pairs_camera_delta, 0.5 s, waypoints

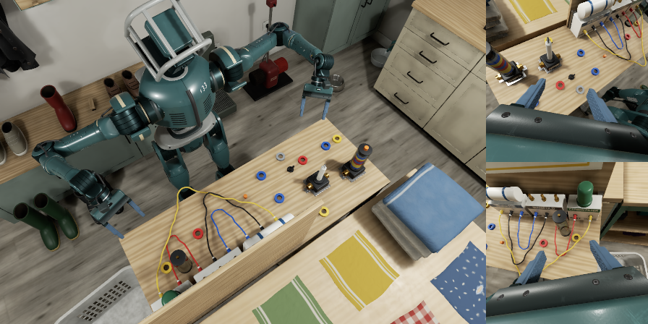R -378 209 1033, 53 71 47, -60 70 -40, 84. L 286 -193 1258, -12 93 35, -98 -17 10, 80. Base. Camera 1264, -1 -50 -87

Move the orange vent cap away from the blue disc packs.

done
